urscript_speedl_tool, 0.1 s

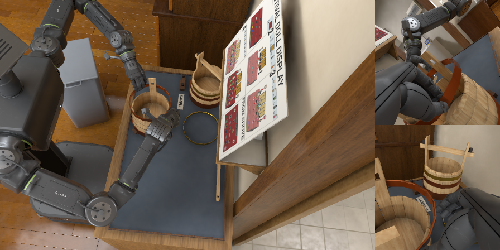R -28 1013 561, -35 84 42, 81 5 59, 57, tips 12 4 105, 18 74 105, 4 74 105, -11 74 102, -23 76 91. L -142 1011 685, 21 92 -33, -37 39 84, 0, tips 13 -33 104, 16 -45 105, 4 -43 105, -11 -41 102, -23 -41 92. Base. Camera 1183, 6 89 46, 100 -6 0

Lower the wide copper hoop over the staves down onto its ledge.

speedl(in_tool([-0.005, -0.004, 0.007, 0.00, 0.00, 0.00]), a=5) # right
rq_move(77) # right
set_thumb([0.000, 0.000, 0.000]) # right
set_index([0.000, 0.000, 0.000]) # right
set_middle([0.000, 0.000, 0.000]) # right
set_ring([0.000, 0.000, 0.000]) # right
set_little([0.000, 0.000, 0.000]) # right
speedl(in_tool([-0.008, -0.006, 0.005, 0.00, 0.00, 0.00]), a=5) # left
rq_move(255) # left
set_thumb([0.000, 0.000, 0.000]) # left
set_index([0.000, 0.000, 0.000]) # left
set_middle([0.000, 0.000, 0.000]) # left
set_ring([0.000, 0.000, 0.000]) # left
set_little([0.000, 0.000, 0.000]) # left
set_base([0.000, 0.000, 0.00])
